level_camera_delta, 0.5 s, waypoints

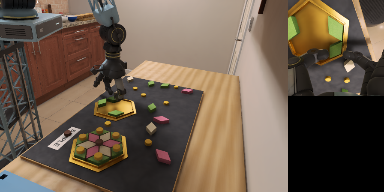R -113 436 834, 0 100 1, -59 -1 81, 34, tips 0 -30 158, 30 124 157, 0 27 160, -30 123 158. Camera 478, 2 46 89, 100 -5 0

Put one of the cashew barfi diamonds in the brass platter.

R500509499500501500486t500505500i500499500m500492500r500501498
